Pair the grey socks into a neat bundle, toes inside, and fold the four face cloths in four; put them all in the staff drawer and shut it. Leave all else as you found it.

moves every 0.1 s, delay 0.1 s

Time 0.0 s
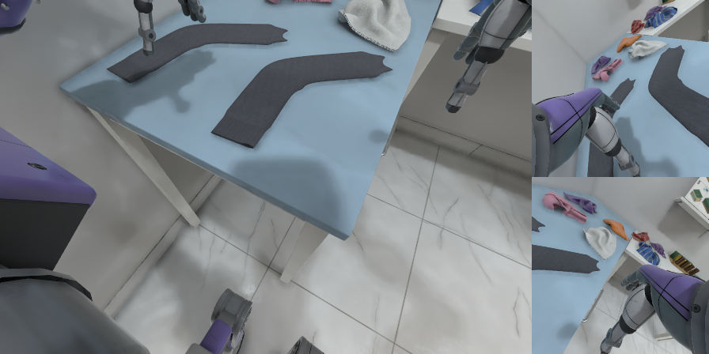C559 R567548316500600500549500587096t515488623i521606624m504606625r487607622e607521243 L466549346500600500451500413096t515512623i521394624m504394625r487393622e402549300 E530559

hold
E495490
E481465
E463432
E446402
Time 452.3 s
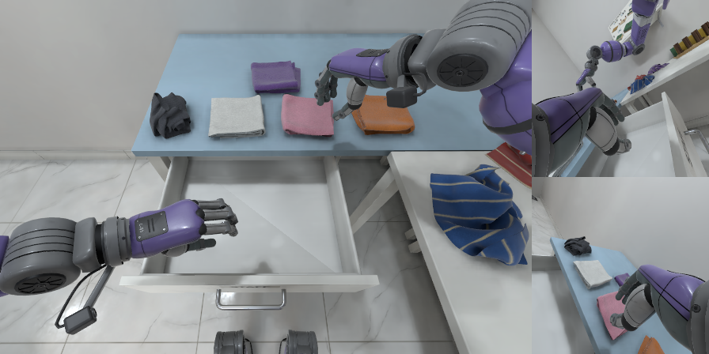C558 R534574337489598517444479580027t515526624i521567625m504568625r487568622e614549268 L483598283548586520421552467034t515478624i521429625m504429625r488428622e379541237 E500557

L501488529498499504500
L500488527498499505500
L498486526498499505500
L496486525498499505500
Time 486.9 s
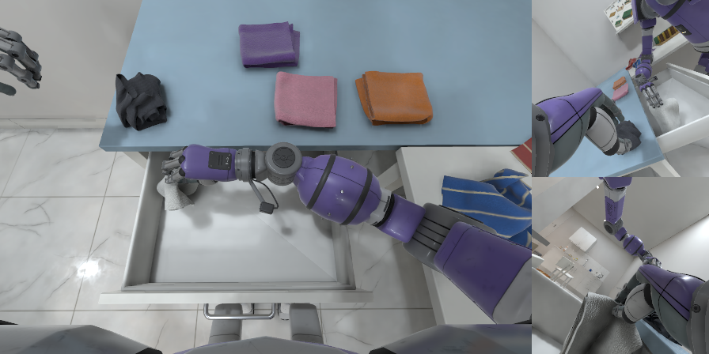C569 R456609290423563503437423495002t516538624i521555627m505555627r487547622e576590264 L407569313526597504404526486034t515478624i521429625m504429625r488428622e378527239 E500569

R497496500500501488500e508456557
R498496499500500489500e502464543
R498496499499500491500e497487516
R497497499499500492500e494506498
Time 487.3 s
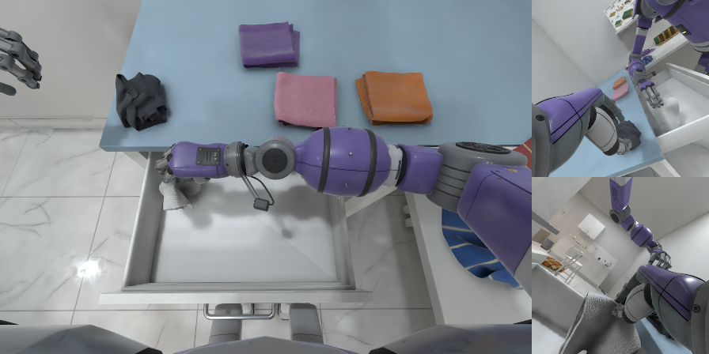C569 R456608290434575504425434495002t516538624i521555627m505555627r487547622e577578281 L407569313526597504404526486034t515478624i521429625m504429625r488428622e378527239 E500569

R497497501500501491500
R496498501500501488500
R495498501500501486500
R495497500500501486500
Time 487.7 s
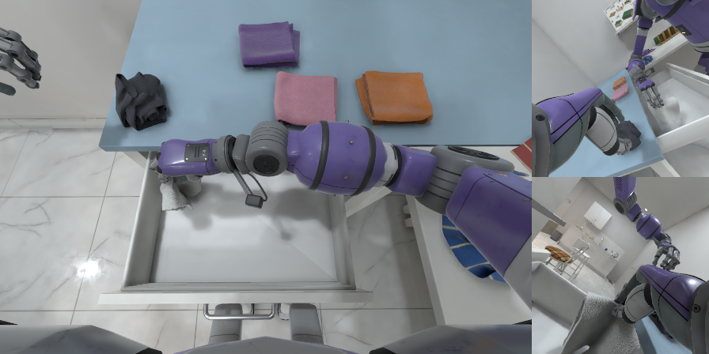C569 R454607290447585504415447496002t516537624i521555627m505554627r487547622e572582279 L407569313526597504404526486034t515478624i521429625m504429625r488428622e378527239 E500569

R495497500500501486500
R494498500500501485500
R494499500500501485500
R494499500500501486500
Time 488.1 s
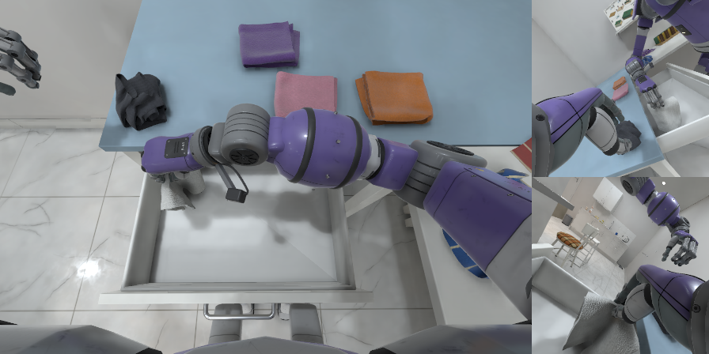C569 R453607290466594504406466498002t516537625i521554627m505554626r487547622e563580283 L407569313526597504404526486034t515478624i521429625m504429625r488428622e378527239 E500569

R494499500501500486500
R493499500500500486500
R493499500500501486500
R493499500500501485500
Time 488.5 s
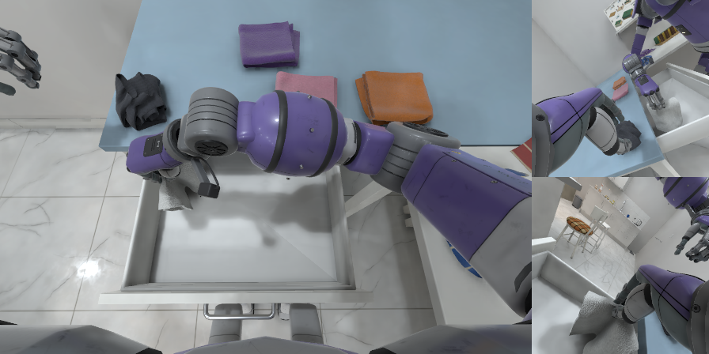C569 R451607290486599505401486499002t516536625i521553627m505554626r487547622e553576288 L407569313526597504404526486034t515478624i521429625m504429625r488428622e378527239 E500569

R492499500500501485500
R492500500500500486500e470481511
R492500499500500486500e472476513
R492500500500501486500e471472513
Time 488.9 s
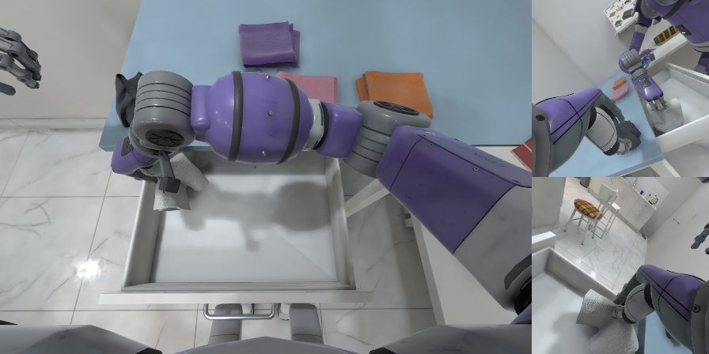C569 R448607290508600505400508499002t516536625i521553626m505553626r487547622e540568293 L407569313526597504404526486034t515478624i521429625m504429625r488428622e378527239 E500569

R492501500500501486500e470473510
R491501500501501486500
R492500500501501486500
R493500500500500488500
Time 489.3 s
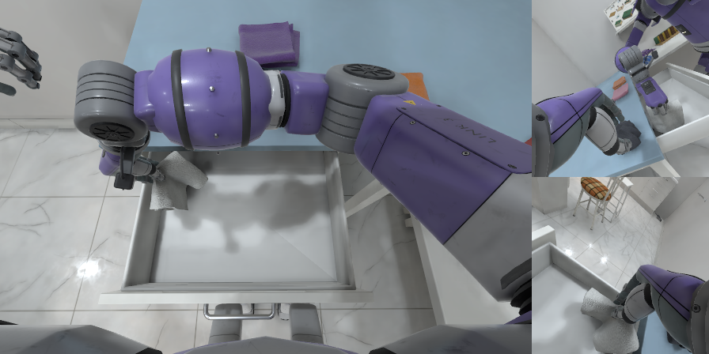C569 R446607290529596505404529501002t516535625i521553626m505553625r487547622e527559295 L407569313526597504404526486034t515478624i521429625m504429625r488428622e378527239 E500569

R494500500500500490500
R495501500500500493500
R497500500500501495500
hold
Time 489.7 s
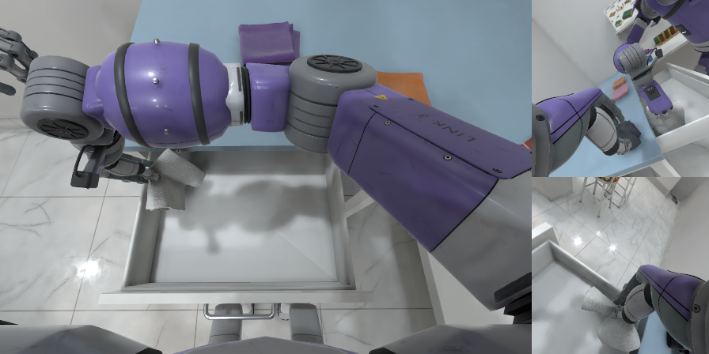C569 R444607290541591505409541501002t516535625i521552626m505552625r487547622e519556293 L407569313526597504404526486034t515478624i521429625m504429625r488428622e378527239 E500569

hold
R500500500
hold
hold
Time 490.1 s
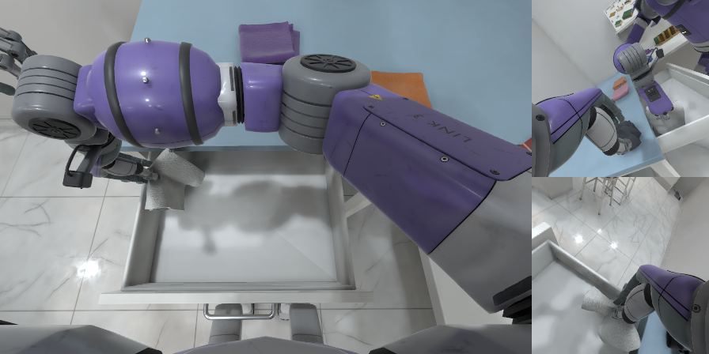C569 R444607290542590505409542502002t516535625i521552626m505552625r487547622e519556293 L407569313526597504404526486034t515478624i521429625m504429625r488428622e378527239 E500569

hold
hold
hold
hold
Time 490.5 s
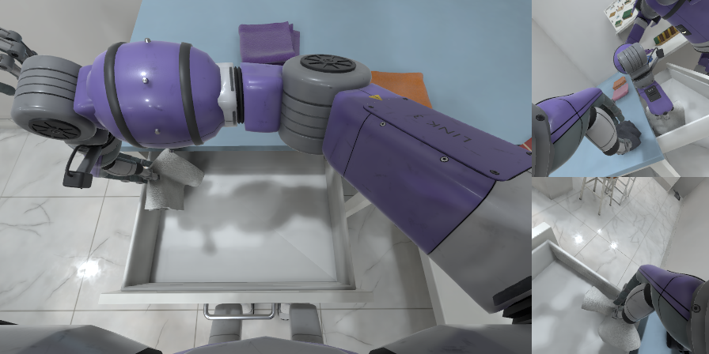C569 R444607290542590505409542502002t516535625i521552626m505552625r487547622e519556293 L407569313526597504404526486034t515478624i521429625m504429625r488428622e378527239 E500569

hold
hold
R500496500500499501500
R500491500500499503500
R500485500500499506500
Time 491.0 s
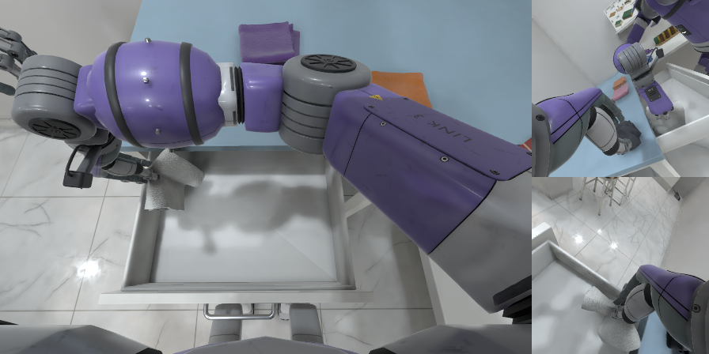C569 R444606290541591505409541501002t516535625i521552626m505552625r487547622e520556294 L407569313526597504404526486034t515478624i521429625m504429625r488428622e378527239 E500569

R500481500499498508500e513491510
R500478500499497509500e516485513
R500477499499497510500e517483513
R499478499499497511500e518484512
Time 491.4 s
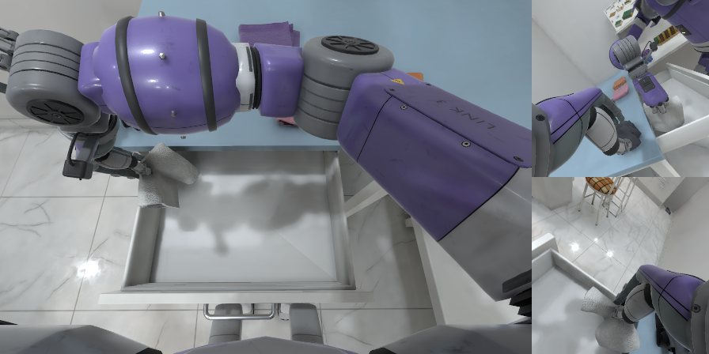C569 R443598290529595506404529498002t516535625i521553626m505553625r487547622e526550299 L407569313526597504404526486034t515478624i521429625m504429625r488428622e378527239 E500569

R498480499499497512500e518485511
R498483498498497512500e517488509
R497486498498497511500e516489507
R493488498499496511500e511490505
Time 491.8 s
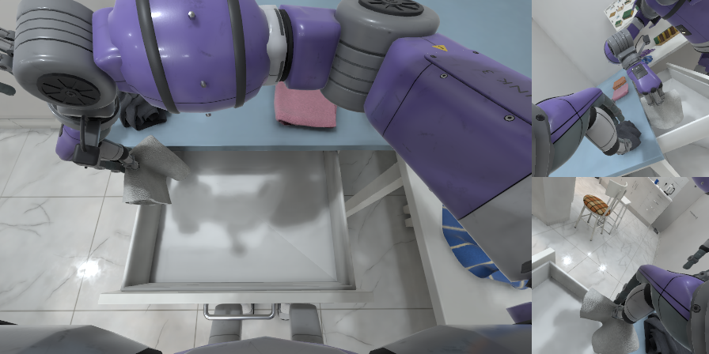C569 R442589289512599505401512493002t516536625i521553626m505553626r487547622e533544303 L407569313526597504404526486034t515478624i521429625m504429625r488428622e378527239 E500569

R488489498499494511500e505496502
R483490498499494511500
R479492498499494511500
R478495497499494510500e493502498
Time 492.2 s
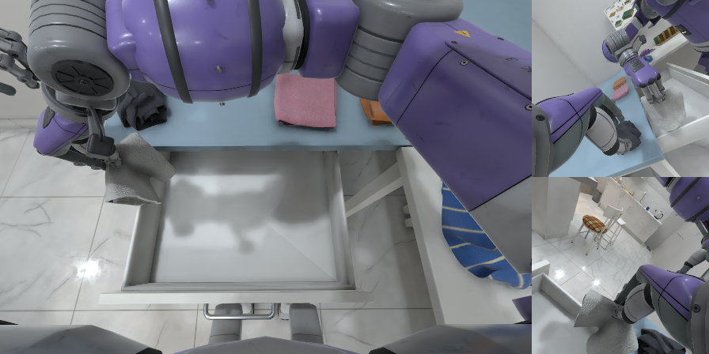C569 R435585288495600504401496485002t516536625i521553626m505553626r487547622e534545303 L407569313526597504404526486034t515478624i521429625m504429625r488428622e378527239 E500569

R479497498499495508500e492495499
R480501499500498505500e488496498
R480504499e484500495
R482506499e484503494
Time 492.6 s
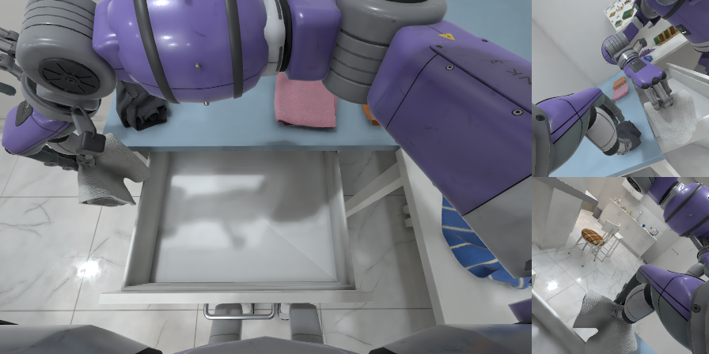C569 R425584287485599502403486480002t516536625i521554627m505553626r487547622e528544301 L407569313526597504404526486034t515478624i521429625m504429625r488428622e378527239 E500569

R484507499e486503494
R488507499
R492504499
R496502500
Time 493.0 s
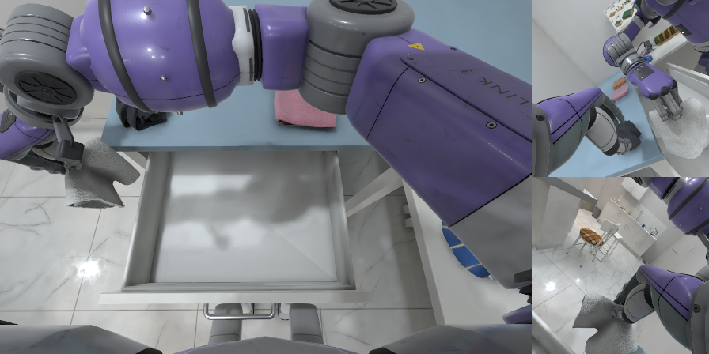C569 R419587287486599502403486480002t516536625i521554627m505553626r487547622e523545299 L407569313526597504404526486034t515478624i521429625m504429625r488428622e378527239 E500569

hold
R500500500500499501500
hold
hold
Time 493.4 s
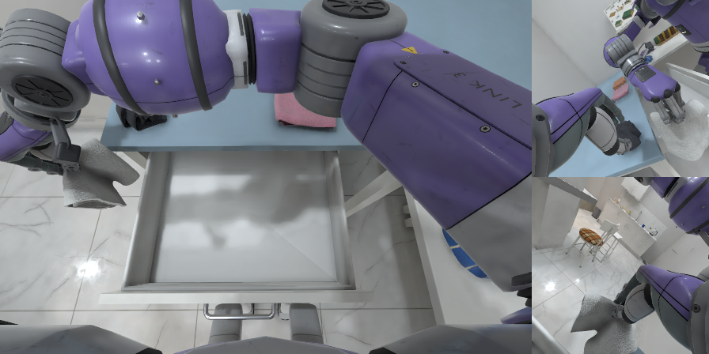C569 R419588287485599502403486479002t516536625i521554627m505553626r487547622e523545299 L407569313526597504404526486034t515478624i521429625m504429625r488428622e378527239 E500569

hold
hold
hold
R500503500
